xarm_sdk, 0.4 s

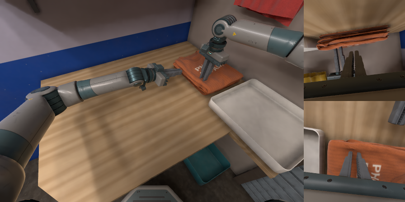R 695 -282 875, 1 1 -100, 88 48 2, 14. L 708 -144 902, 47 -84 -26, 87 49 1, 5. Base. Head 0 50. Camera 133 -1 1348, 64 0 -77, 0 -100 0
right.set_servo_cartesian([694.9, -282.1, 874.8, 179.1, 0.0, 118.7])
right.set_gripper_position(95)
left.set_servo_cartesian([708.1, -144.2, 901.7, 178.6, 75.1, 117.9])
left.set_gripper_position(32)
base.move(0.0, 0.0, 0.0)
head.move(0.0, 50.0)

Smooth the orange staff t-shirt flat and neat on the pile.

right.set_servo_cartesian([699.0, -285.0, 895.3, 179.1, 0.0, 118.7])
left.set_servo_cartesian([708.2, -144.1, 901.4, 178.6, 75.0, 117.9])
left.set_gripper_position(49)
base.move(-0.1, 0.1, 0.0)
